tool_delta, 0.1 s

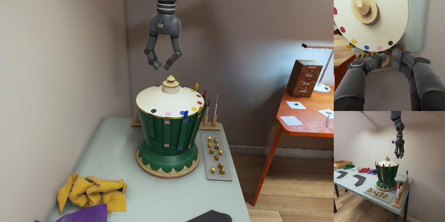R -9 280 798, -5 100 2, -97 -5 24, 12, tips 0 -18 177, 15 17 178, -15 17 178. Base. Camera 619, 1 52 85, 100 -3 0

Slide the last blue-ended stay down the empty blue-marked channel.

R455523539498502544501t500500500i500501500m500500500 B500500500
